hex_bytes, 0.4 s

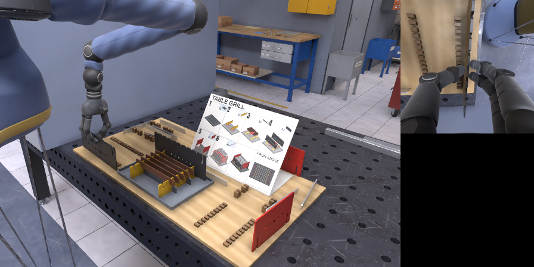R -432 607 1198, -5 100 -5, -70 -8 -71, 8, tips 0 -16 177, 15 15 178, -15 15 178. Base. Camera 725, 1 44 90, 100 -2 0

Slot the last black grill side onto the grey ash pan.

80180481C800800800FFB8008228028007F38028007D9802800800800
